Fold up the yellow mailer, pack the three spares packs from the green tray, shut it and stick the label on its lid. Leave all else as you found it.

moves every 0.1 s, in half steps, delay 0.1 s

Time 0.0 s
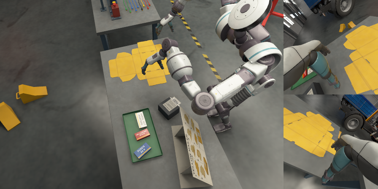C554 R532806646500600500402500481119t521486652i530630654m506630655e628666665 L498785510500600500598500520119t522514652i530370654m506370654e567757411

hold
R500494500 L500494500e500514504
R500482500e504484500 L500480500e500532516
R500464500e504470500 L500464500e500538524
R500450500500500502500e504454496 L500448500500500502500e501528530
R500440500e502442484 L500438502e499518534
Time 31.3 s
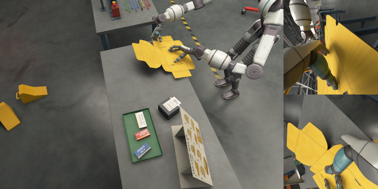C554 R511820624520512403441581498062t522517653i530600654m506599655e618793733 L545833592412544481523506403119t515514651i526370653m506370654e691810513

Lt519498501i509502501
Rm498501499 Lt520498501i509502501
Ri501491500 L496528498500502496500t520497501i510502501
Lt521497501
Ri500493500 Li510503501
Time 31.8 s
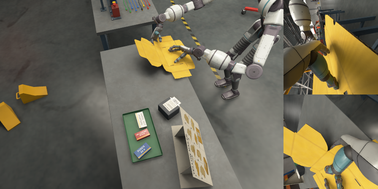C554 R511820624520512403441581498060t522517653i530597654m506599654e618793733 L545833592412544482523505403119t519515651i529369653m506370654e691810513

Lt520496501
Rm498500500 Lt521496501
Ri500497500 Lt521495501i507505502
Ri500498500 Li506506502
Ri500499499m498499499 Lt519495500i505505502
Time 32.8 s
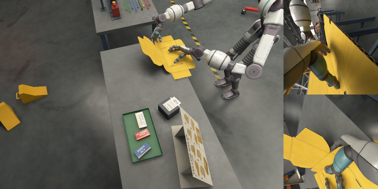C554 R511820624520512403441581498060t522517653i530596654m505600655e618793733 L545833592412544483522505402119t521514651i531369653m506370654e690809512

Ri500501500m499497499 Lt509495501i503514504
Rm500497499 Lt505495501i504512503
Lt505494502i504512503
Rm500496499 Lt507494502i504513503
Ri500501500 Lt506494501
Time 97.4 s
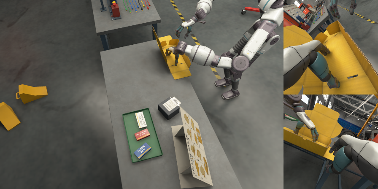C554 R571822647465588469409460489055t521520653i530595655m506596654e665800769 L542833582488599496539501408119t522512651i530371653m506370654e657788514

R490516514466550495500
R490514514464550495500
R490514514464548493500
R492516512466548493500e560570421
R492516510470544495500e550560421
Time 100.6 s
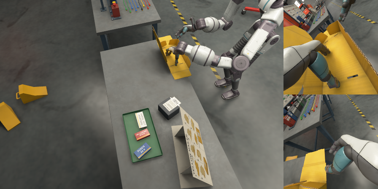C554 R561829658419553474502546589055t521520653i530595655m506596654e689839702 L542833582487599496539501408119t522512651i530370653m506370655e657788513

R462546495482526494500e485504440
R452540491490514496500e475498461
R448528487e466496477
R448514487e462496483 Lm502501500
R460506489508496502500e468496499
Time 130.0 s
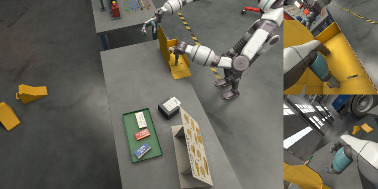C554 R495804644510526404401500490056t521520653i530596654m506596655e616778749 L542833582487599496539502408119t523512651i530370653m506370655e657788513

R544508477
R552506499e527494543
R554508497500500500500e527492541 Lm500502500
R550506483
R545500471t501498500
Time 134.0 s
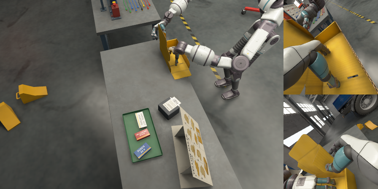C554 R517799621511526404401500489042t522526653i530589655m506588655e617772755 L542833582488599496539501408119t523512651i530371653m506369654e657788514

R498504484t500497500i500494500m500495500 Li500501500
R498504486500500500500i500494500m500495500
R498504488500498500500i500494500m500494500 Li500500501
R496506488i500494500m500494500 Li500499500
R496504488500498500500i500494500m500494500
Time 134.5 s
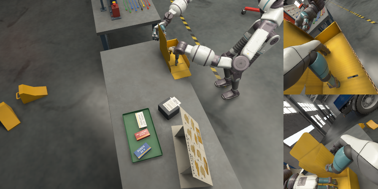C554 R517799618513525404401500487036t521523653i530580655m506580655e616772753 L542833582488599496539501408119t523512651i530371653m506370654e657788514

R496504486i500494500m500494500
R498504486502498498500i500494500m500494500 Lm500501502
R498504488i500494500m500494500
R496504494500500500500i500494500m500494500
R496506496i500497500m500494500
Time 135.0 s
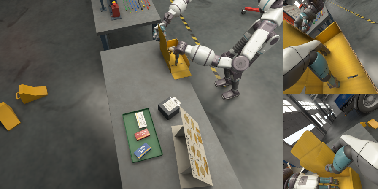C554 R518799616514526405401500485027t521523653i530571655m506570655e614772751 L542833582487599496539502408119t523512651i530371653m506370655e657788513

Rt501517498i500492497m500497498
Rt502531493i499485493m501495496
Rt504539489i499480490m501491494 Lm500501500
Rt503526491i499482491
Rt503525491i500478490m500490496
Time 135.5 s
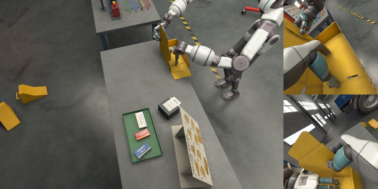C554 R518799615514526404401500485003t522539651i528562653m506563652e614773750 L542833582487599496539502408119t523512651i530371653m506369655e657788513

Rt502525491m500489496
Rt501527491i495479491
hold
Lm501502501
hold
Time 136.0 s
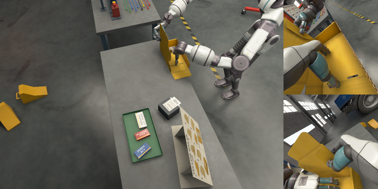C554 R517799615514526404401500485002t522538652i529560654m505561653e614773751 L542833582488599496539501408119t523512651i530371653m506369654e657788514

hold
hold
R498504502
Lm501502502
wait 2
Rt502528490m502490494
Lm500502501
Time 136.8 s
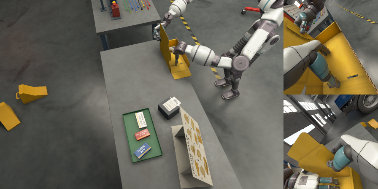C554 R518799615514526404401500485002t521538652i529560654m504561653e614773751 L542833582488599496539501408119t523512651i530371653m506370655e657788514

Rt501518495i499487494m502493496
R496504504t500505499i500497499m501498499
R498506506t500499500i501500500m500501500
R498506508i501501500
R498504510m500501500
R498502508t500500499i500501499
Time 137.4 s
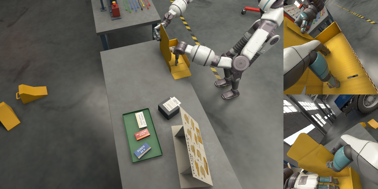C554 R518799616514526404401500485007t521535652i529562654m504563654e615773751 L542833582488599496539501408119t523512651i530371653m506370654e657788514

R498502506t500498499i500503499m500503499
R498502506t500495500i500511500m500511500
R498502508t501492501i501520500m500517500
R498504510t501489501i501524499m501519500e502494508
R498504512t501487500i500516500m501515500
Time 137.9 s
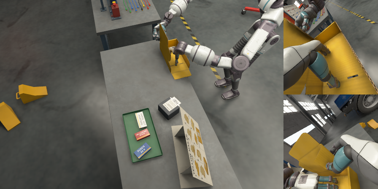C554 R519799619514526404401500485037t522525653i530583653m505581654e616772753 L542833582488599496539501408119t523512651i530371653m506370654e657788514

R496504518t500485500i500510501m501511501
R494504524t500485500i500507502m501510501
R487504528t500488500i500505501 Lm501502501
R483504532t500498500
R479506540t500505500m500501500
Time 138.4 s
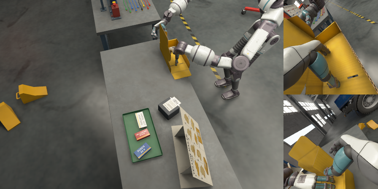C554 R518799624514526404401499485069t521506653i530595655m506596655e618772756 L542833582488599496539501408119t523512651i530371653m506370654e657788513

R477504550t500507501
R477502562t500506501
R479504564t500504500
R485504542t500503500
Rt500503500e502496504
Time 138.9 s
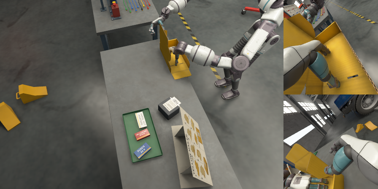C554 R513799639514526404401500485061t522515653i530596655m506596655e622774759 L542833582488599496539501408119t523512651i530371653m506370654e657788513

Rt500503500
Rt500503500
Rt499503500
Rt499503500
hold
hold
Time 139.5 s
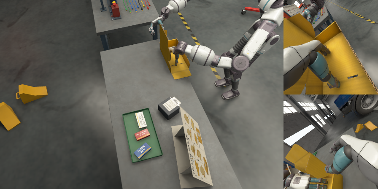C554 R513799638514526404401500485055t521520654i530596655m506596655e622774760 L542833582488599496539501408119t523512651i530371653m506370654e657788514

hold
hold
hold
hold
hold
hold
hold
hold
hold
hold
Lm500502501
hold
hold
Lm500502502
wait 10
Lm501502500
hold
hold
hold
hold
hold
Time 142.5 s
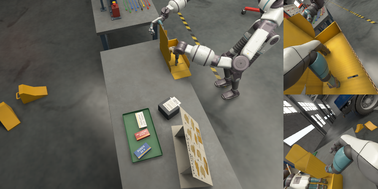C554 R513799638514526404401500485055t521520654i530596655m506596655e622774760 L542833582488599496539501408119t523512651i530371653m506370654e657788514

Lm501502502
hold
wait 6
R526504515512486512500t500499500i500501500m500501500 L512496484508486492500t501491504i500504501m500503501
R553504527525474527500t500496500i500504500m500504500 L523464468516472486500t499486503i500509501m500505500
R571500537533468535500t500492500i500508500m500507500 L527432459522466486500t501485501i500512501m500507499
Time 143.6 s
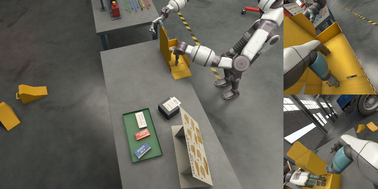C554 R518801641519535408403493477058t521519654i530597655m506597655e624772763 L544830580493600500547504412110t523505654i530375654m506373655e660788511

R577494536533466535500t500490500i500510500m500510500e521458546 L529416459524466486500t499491499i500511500m500509499
R577498532531466533500t500489500i500511500m500511500e517456542 L531420461524466486500t499494499i500510500m500510500
R572500521531466533500t500489500i500510500m500511500 L525428456524466486500t499493499i500510500m500510500
R564504501533466533500t500489500i500510500m500511500 L515456436522466486500t500491500i500511500m500510500
R558500483533466535500t501492500i500507500 L508486412522466486500t500489500i500511500m500510500e549490463
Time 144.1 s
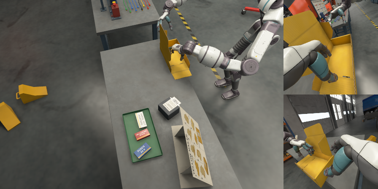C554 R535801648527563427416478450088t521504654i530612655m506612655e628764772 L551812571499598518570513430082t521491653i530392654m506386654e668786502

R559500471533464533500 L504504400522466486500t500490500i500506500m500511500
R557498467533464533500 L502502396524466486500t500497500i500505500m500511500
R549500463533466533500 L504506400522468486500t500498500i500505500m500505500
R541502453533468535500 L500506404522468486500t500498500m500505500
R529504439533468533500 L487512424522466486500t500496500i500503500m500502500
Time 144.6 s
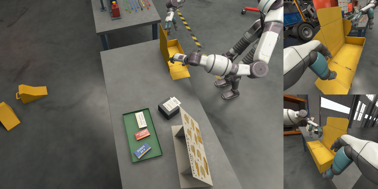C554 R549802641522587457443476422099t522498654i530617655m506618655e624756772 L552811547503593538588515456059t521482653i530403654m506400654e680785494

R521506428533466533500e441484445 L473522441522466486500t501482498i500511499m500507499
R517506424531466533500e437484437 L463530457522466488500t502471494i500519497m500510498
R514510422531468533500e437486429 L459530463522466488500t500502500i500498500m499500500
R502522416529470531500e436496415 L461528467522464488500t499516502i500489501
R486538412527474529500 L463526471520464486500t499519503
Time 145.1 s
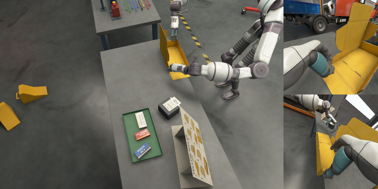C554 R553805624502599487473488404099t522498654i530617655m506618655e610752758 L544816534499582557599510487037t522467651i530412654m506407654e682787495

R474562419522478522500 L470524489520464486500
R467582433516484516500 L480518514522466488500
R469602461508492510500 L489514532522466488500
R478612484e499544464 L493512540522466488500e522516504
R488588500 L495510540522464488500
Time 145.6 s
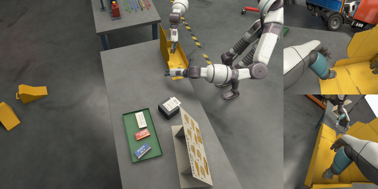C554 R545824609488599502489500401099t522498654i530617655m506618655e599758736 L538820535489570571598497518055t521480653i530404654m505404654e683791498

R496556502 L495512542520466488500
R498534502 L495514550514478492500
R500532500 L497516558508488496500
R500532504 L519512546
R500532504i500502499 L547508529500498500500
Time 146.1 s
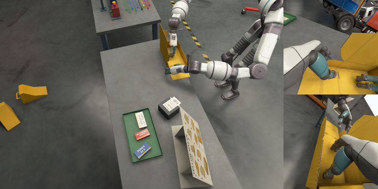C554 R544833608487599500489499401100t521497653i529616655m506618655e600763733 L537822548478562576592487537055t521480653i530404654m505404654e686796501

Ri501503499 L564502521498498504500
Rt501501500 L565502531498496506500
L557502547498496508500
Ri501504500 L547502559500498508500i500503500
L527502571500500506500
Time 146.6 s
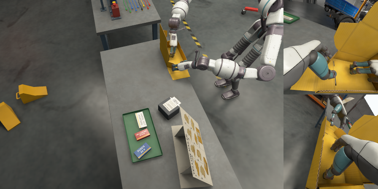C554 R544833608487599500489499401100t521497653i529617654m506618655e600763733 L553822558472562573591493540056t521480653i530403654m505404654e703801499

Ri501504500 L507502576500500504500
Rt502502500 L483500576i500502500
Ri502505500 L467500569500502502500
Ri502505499 L457502555e451516535
Ri502505499 L457504539
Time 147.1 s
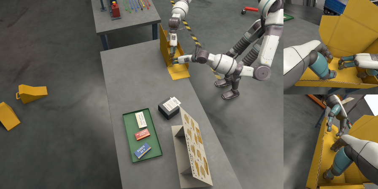C554 R544833609487599500489499401099t521498653i529617655m506618655e600763734 L550822576471561573592496540055t521480653i530406654m505404654e697809509

L470502519
R500532502 Li500499501
L494504498498500500500
hold
Rt502502501i502505499 Li500499500
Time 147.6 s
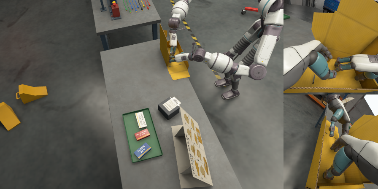C554 R544833609487599500489499401100t521498653i530618655m506618655e600763734 L547822579471562573592496540055t521480653i530406655m505404654e694809511

Li500498500
L496502498
Ri501505500 L494502498
L492504496i500498499
L492506496
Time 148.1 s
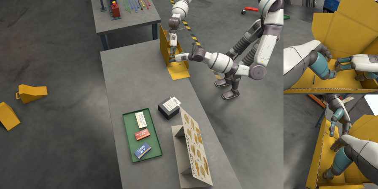C554 R544833609487599501489499401101t521498653i530620655m506618655e600763733 L547822579471562573592496540055t521480653i530405655m505404654e694809511

hold
hold
Ri501501500
L498502496
L514502478502502500500
Ri501500500 L533504455
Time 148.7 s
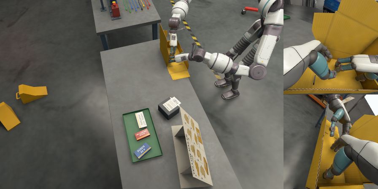C554 R544833608487599501489499401101t521497653i530621655m506618655e600763733 L547822578471562573592496540056t521480653i530404654m505404654e694809511

L537504435502502498500i500500501
Ri500499500 L527506427500502496500
L504504420502502496500i500501500
Ri501498500 L494506418500504496500
Rt503503501i501498500 L509492432486514504500
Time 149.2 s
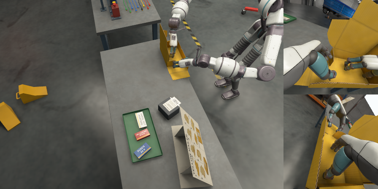C554 R544833608487599501489499401102t521497653i530620654m506618655e600763733 L553823559474562574592494538055t521480653i530404655m505404654e703800498

Ri501497500 L535476449468526513500
Ri500497500 L553468459460534521500
Rt502505501 L559470463460536521500
L570482477460536521500
Rt503505501i500496501 L586492494460536521500
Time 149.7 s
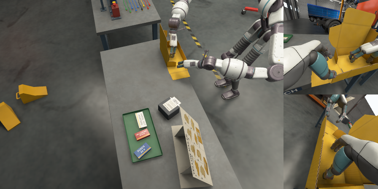C554 R544833608487599501489500401102t521496653i530620654m506618655e599763733 L565816548479578559598516514055t521480653i530404654m505404654e710787486

L596502502460536521500
Ri500495502 L594504504460536521500
Rt503506501 L578518508460536521500
L558534511460538519500
Ri501494501 L546544513460538519500
